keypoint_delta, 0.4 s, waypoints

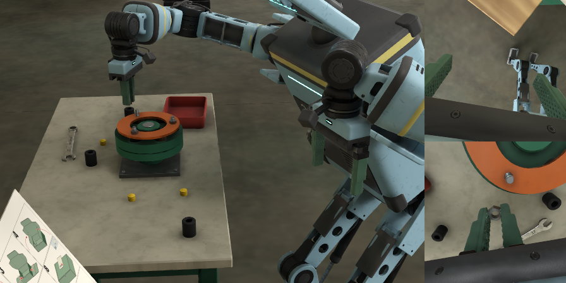R -242 664 1631, 0 100 0, -33 0 -94, 16. L 216 567 1021, 0 100 0, -43 0 90, 110. Base. Camera 817, -1 44 90, 100 2 0

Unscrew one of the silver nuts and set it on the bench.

R468559546512501476484500523 L500500500 B500500500
